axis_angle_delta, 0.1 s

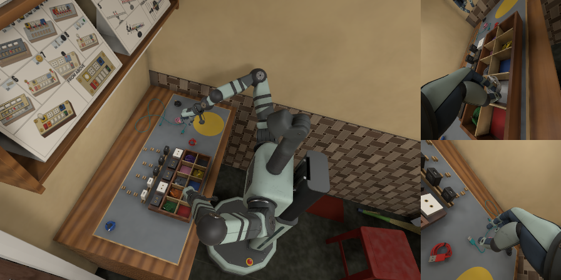R 502 -285 162, 1 1 -100, 100 -1 1, 14, tips 13 21 104, 13 58 105, 5 37 63, -8 34 56. L 373 94 68, 0 0 -100, -65 76 0, 0, tips 14 -31 105, 14 -48 105, 5 -37 53, -8 -36 46. Base. Camera 292 559 1224, 4 -59 -81, -97 -21 10

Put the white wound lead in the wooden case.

right position: 0.0 0.0 0.0; gripper: 1.4; thumb: 0.0 -0.1 0.0; index: 0.0 0.0 0.0; middle: 0.0 0.0 0.0; ring: 0.0 0.0 0.0
left position: 0.3 -0.3 -1.6; rotation: -0.73 -0.03 0.68 0.2; gripper: 0.0; thumb: 0.1 -1.1 -0.3; index: 0.1 1.0 -0.3; middle: 0.0 0.0 0.1; ring: 0.0 0.0 0.0
base: 0.0 0.0 0.0
